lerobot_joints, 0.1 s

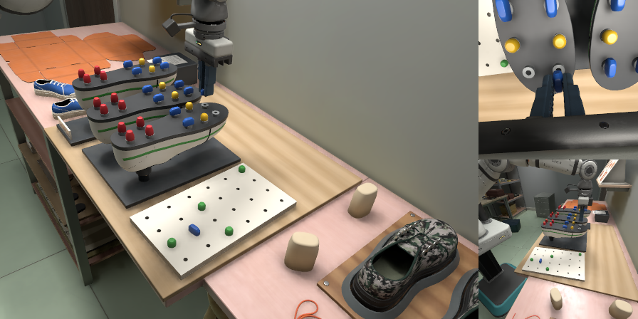R joints -29 50 54 0 77 13, 667 341 192, -1 0 -100, -29 96 0, 11. Torso joints 465. Camera 407 -384 558, 36 72 -59, 92 -39 9
{"j1.pos": -29.3, "j2.pos": 49.6, "j3.pos": 54.1, "j4.pos": 0.1, "j5.pos": 76.8, "j6.pos": 12.5, "grip.pos": 10, "t1.pos": 464.8}

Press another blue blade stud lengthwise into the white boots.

{"j1.pos": -29.3, "j2.pos": 49.5, "j3.pos": 54.4, "j4.pos": 0.2, "j5.pos": 76.5, "j6.pos": 12.5, "grip.pos": 0, "t1.pos": 464.8}
